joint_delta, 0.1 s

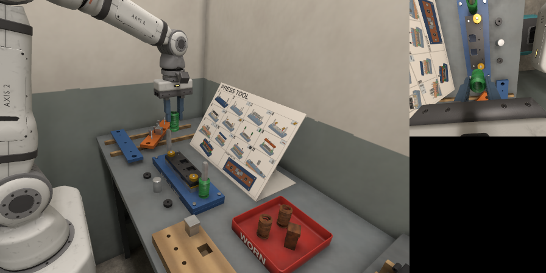R joints -16 7 108 0 65 -74, 480 120 211, 1 0 -100, -100 -1 -1, 31. Torso joints 410. Base. Camera 187 -529 490, 48 76 -44, 85 -52 4

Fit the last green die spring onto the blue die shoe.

R453517485504497546469 B500500500
